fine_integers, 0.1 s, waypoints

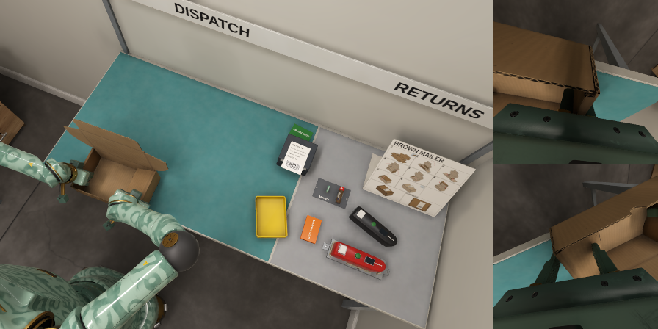R 459 -102 65, 32 22 -92, 6 97 25, 59. L 485 122 22, 35 1 -94, -4 100 0, 9. Base. Camera 278 -531 1235, 36 10 -93, 38 -92 5
45946,-10220,6538,1441,28010,3443,5896,48461,12223,2230,-526,27845,110,907,0,0,0

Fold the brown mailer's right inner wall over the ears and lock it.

46128,-10132,5630,-761,27994,2635,5413,48436,12019,2004,-303,27819,-44,0,11,-39,1
